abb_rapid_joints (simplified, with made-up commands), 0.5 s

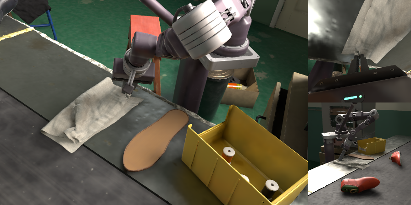R joints 38 79 -43 147 -44 -28 -5, 33 -243 798, -47 2 -88, -21 -97 9, 9. Camera 756 -446 1380, -71 29 -64, 29 95 11
MoveAbsJ [38.3,78.7,-42.8,146.6,-44.5,-28.2,-5.1], v10, fine, tool0;
g_MoveTo 9.3;

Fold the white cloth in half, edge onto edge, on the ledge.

MoveAbsJ [40.9,75.7,-39.6,146.1,-44.3,-23.8,-7.7], v30, fine, tool0;
g_MoveTo 4.2;
